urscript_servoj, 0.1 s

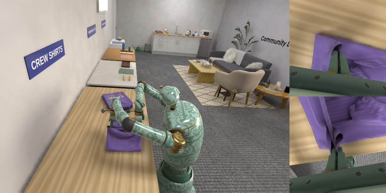R joints 128 20 -93 120 138 -94 118, 384 -11 936, -2 8 -100, 15 -98 -8, 3. L joints 124 5 -102 72 136 -109 110, 592 20 937, 12 12 -99, 16 -98 -10, 4. Torso joints 181. Base. Camera 309 1056 1781, 4 -89 -46, -99 -9 9
servoj([2.2274, 0.3442, -1.6301, 2.0912, 2.4161, -1.6446, 2.0537]) # right
rq_move(247) # right
servoj([2.1712, 0.0852, -1.7725, 1.2604, 2.3763, -1.9102, 1.9117]) # left
rq_move(247) # left
set_torso([0.181])
set_base([0.000, 0.000, 0.0000])

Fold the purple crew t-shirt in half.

servoj([2.2257, 0.3461, -1.6293, 2.0908, 2.4156, -1.6440, 2.0518]) # right
rq_move(254) # right
servoj([2.1711, 0.0823, -1.7738, 1.2569, 2.3780, -1.9132, 1.9114]) # left
rq_move(255) # left
set_base([0.006, -0.043, -0.0005])
